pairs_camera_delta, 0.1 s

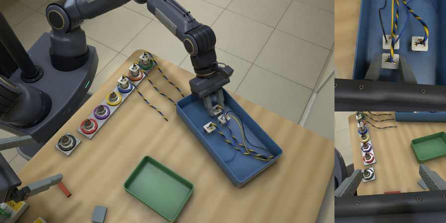R -269 101 568, 52 -11 85, 70 62 -36, 110. L 152 -9 845, 29 82 49, -84 46 -29, 31. Camera 741, 0 -53 -85

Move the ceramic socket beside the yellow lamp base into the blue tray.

R: position x=+0 y=+0 z=+0 rotation rx=-0.1 ry=+0.0 rz=+0.0 | L: position x=+0 y=+0 z=+0 grip=+16
